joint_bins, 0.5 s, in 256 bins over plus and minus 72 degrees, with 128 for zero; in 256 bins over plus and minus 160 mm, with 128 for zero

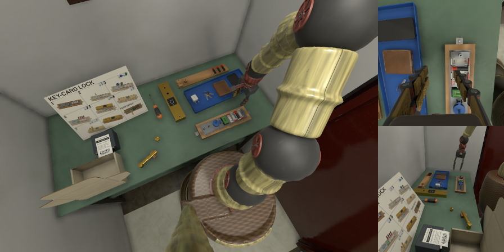R joints 22 13 25 115 -1 20 54, 475 -191 150, 12 -5 -99, -96 -26 -11, 55. Torso joints 319. Base. Camera 26 170 938, 38 -6 -92, -17 -99 -1

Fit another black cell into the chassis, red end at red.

118 139 129 113 130 112 136 121 128 128 128 128
